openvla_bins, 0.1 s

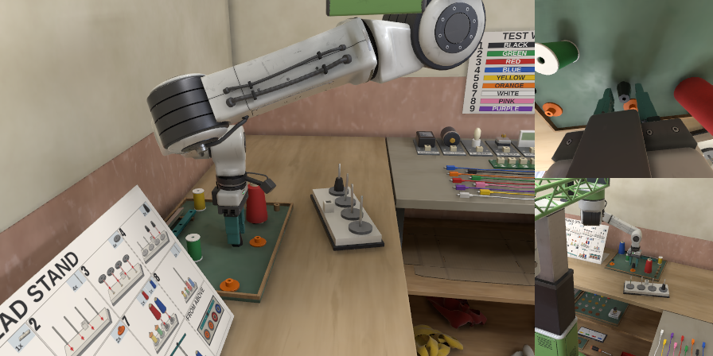R -73 131 1042, 4 93 37, 17 -38 91, 40. Base. Camera 548, -4 -92 -38

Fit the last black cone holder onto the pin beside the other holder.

128 128 128 128 128 128 4 128 128 128
